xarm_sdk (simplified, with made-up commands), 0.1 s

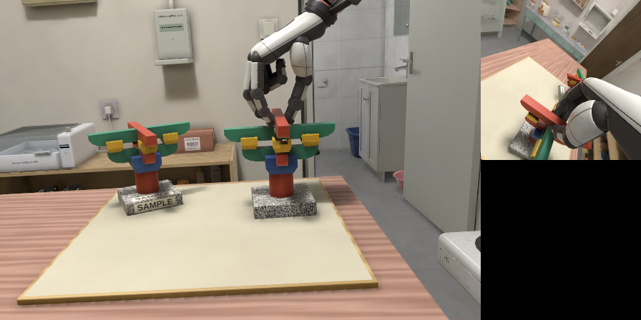R 538 -36 200, 3 -1 -100, 100 0 3, 14, tips 21 49 176, 33 84 177, 8 83 177, -14 60 79, -31 59 72. Base. Camera 611 768 324, 1 -97 -25, -100 1 -6
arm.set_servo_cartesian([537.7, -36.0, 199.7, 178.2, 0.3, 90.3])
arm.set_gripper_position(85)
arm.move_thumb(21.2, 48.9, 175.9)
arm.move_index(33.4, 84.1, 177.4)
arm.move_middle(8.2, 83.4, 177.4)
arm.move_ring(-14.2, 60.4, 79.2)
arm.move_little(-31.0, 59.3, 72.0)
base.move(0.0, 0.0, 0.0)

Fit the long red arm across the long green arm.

arm.set_servo_cartesian([537.5, -36.6, 188.9, 178.0, 0.5, 90.3])
arm.set_gripper_position(2)
arm.move_thumb(24.2, 78.9, 164.9)
arm.move_index(30.7, 71.0, 172.4)
arm.move_middle(7.7, 68.8, 170.8)
arm.move_ring(-14.4, 60.8, 78.8)
arm.move_little(-30.4, 59.2, 72.0)
base.move(-0.1, 0.0, 0.0)
